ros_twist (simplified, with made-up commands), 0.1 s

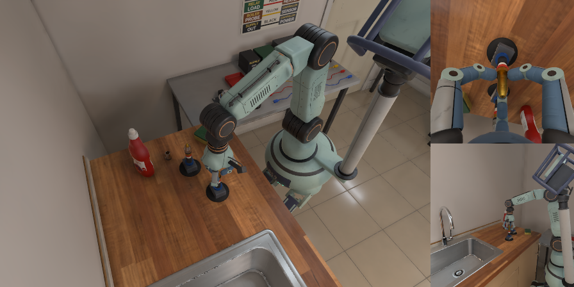R 390 -6 103, 0 0 -100, 95 -32 0, 20, tips 0 -18 133, 16 9 132, -15 9 133. Base. Camera 693 372 834, -40 -51 -76, -79 62 0

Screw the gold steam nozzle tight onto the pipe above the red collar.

twist: {linear: {x: 0.011, y: 0.003, z: 0.001}, angular: {x: 0.00, y: -0.03, z: 2.03}}
gripper: {position: 0.019}
thumb: {thumb_x: 0.000, thumb_y: 0.000, thumb_z: 0.000}
index: {index_x: 0.000, index_y: 0.000, index_z: 0.000}
middle: {middle_x: 0.000, middle_y: 0.000, middle_z: 0.000}
cmd_vel: {linear: {x: 0.000, y: 0.000}, angular: {z: 0.00}}
